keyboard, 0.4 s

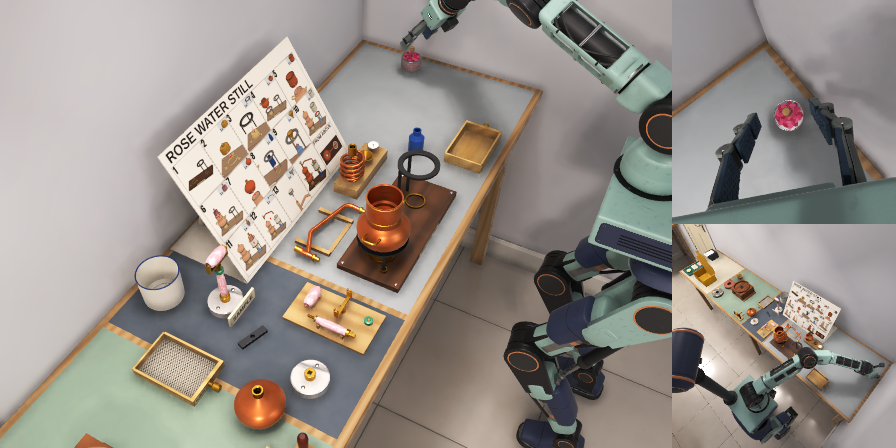R 218 1058 1694, -35 82 45, 79 0 61, 74. Base. Camera 1167, -1 74 68, 100 1 0

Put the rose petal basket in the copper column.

> a7 f27 w11 x40
